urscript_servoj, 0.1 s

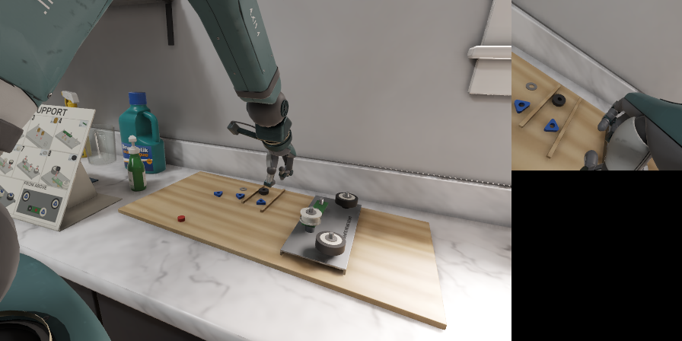R joints -8 29 108 5 9, 635 99 99, 0 9 -100, 100 1 1, 21, tips 16 22 106, 17 72 107, 6 44 74. Torso joints 689. Base. Camera 83 -232 362, 76 55 -34, 59 -80 3
servoj([-0.1360, 0.5031, 1.8869, 0.0951, 0.1522])
rq_move(200)
set_thumb([0.016, 0.022, 0.106])
set_index([0.017, 0.072, 0.107])
set_middle([0.006, 0.044, 0.074])
set_torso([0.689])
set_base([0.000, 0.000, 0.0000])

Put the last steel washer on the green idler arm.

servoj([-0.2150, 0.5762, 1.7646, 0.1385, 0.2057])
set_base([0.000, 0.000, 0.0003])
